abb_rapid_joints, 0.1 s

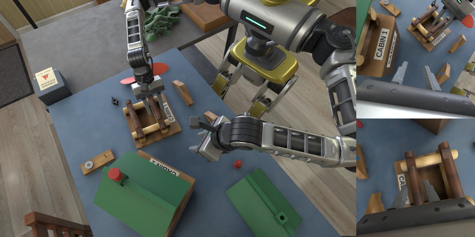R joints 74 53 -86 106 -93 57 -19, 459 -133 65, 17 45 -88, 94 -35 0, 42. L joints 79 46 -69 100 -84 77 -23, 482 112 185, 13 -48 -87, -97 -26 0, 42. Torso joints 358. Base. Camera 673 261 771, -31 -37 -88, -72 69 -4
T_ROB_R: MoveAbsJ [74.1,52.6,-85.7,106.3,-92.6,57.0,-18.7], vmax, fine, tool0;
T_ROB_R: g_MoveTo 42.0;
T_ROB_L: MoveAbsJ [79.3,45.6,-69.1,99.8,-83.6,76.6,-22.7], vmax, fine, tool0;
T_ROB_L: g_MoveTo 42.0;
Set_torso [357.6];
Set_base [0.0,0.0,0.0];

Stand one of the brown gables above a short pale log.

T_ROB_R: MoveAbsJ [78.3,54.3,-86.1,110.2,-90.4,59.1,-16.3], vmax, fine, tool0;
T_ROB_R: g_MoveTo 56.0;
Set_base [-0.2,0.0,0.0];
